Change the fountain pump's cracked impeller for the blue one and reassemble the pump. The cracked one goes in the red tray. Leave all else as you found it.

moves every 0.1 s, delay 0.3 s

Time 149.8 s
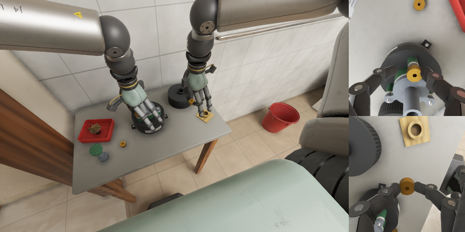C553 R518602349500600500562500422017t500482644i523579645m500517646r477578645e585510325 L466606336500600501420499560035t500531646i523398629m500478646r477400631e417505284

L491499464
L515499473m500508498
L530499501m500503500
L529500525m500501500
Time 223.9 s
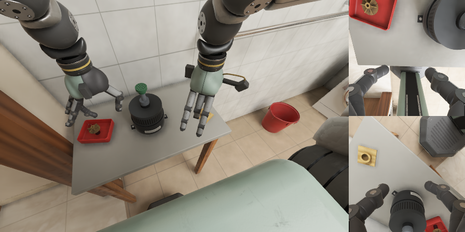C553 R520580321500600500461500408054t500463644i523603629m500535646r477602629e593497310 L446580317500600500594500534055t500537644i523398629m500465646r477402633e401488257

Lr500497497
Lr500496496
Lr500496496
Lr500496496
Lr500496496
Lr500496496
hold
hold
hold
Lr500496496
hold
hold
hold
Lr500496496
hold
hold
hold
Lr500496496
hold
Lr500494494
hold
hold
Lr500496496
hold
hold
hold
hold
Lr500496496
hold
hold
hold
Lr500496496
hold
hold
hold
Lr500494494
hold
Lr500496496
Lr500496496
hold
Lr500496496
hold
hold
hold
Lr500496496
hold
hold
hold
Lr500494494
hold
hold
Lr500496496
hold
hold
hold
hold
Lr500496496
hold
hold
hold
Lr500496496
hold
hold
hold
Lr500496496
Lr500494494
hold
hold
Lr500496496
hold
hold
hold
hold
Lr500496496
hold
hold
hold
Lr500496496
hold
hold
hold
Lr500496496
hold
hold
hold
Lr500496496
hold
hold
hold
hold
Lr500496496
hold
hold
hold
Lr500496497
hold
hold
Lr500496496
hold
Lr500496497
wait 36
done
